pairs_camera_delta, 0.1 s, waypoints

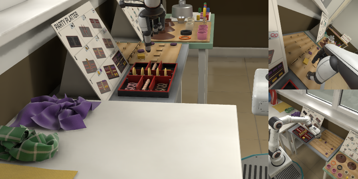R 54 -183 1777, 6 91 42, -5 -42 91, 23, tips 21 35 177, 22 98 178, 9 62 105, -14 57 94, -30 55 84. Base. Camera 1266, -4 -93 -35

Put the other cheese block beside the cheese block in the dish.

position x=-25 y=+1 z=+45 rotation rx=-3.7 ry=-3.4 rz=+0.0 grip=+1 thumb thumb_x=+0 thumb_y=+0 thumb_z=+0 index index_x=+0 index_y=+0 index_z=+0 middle middle_x=+0 middle_y=+0 middle_z=-2 ring ring_x=+0 ring_y=+1 ring_z=-1 little little_x=+0 little_y=+0 little_z=-1 | base forward=+0 left=-1 turn_left=+0.0
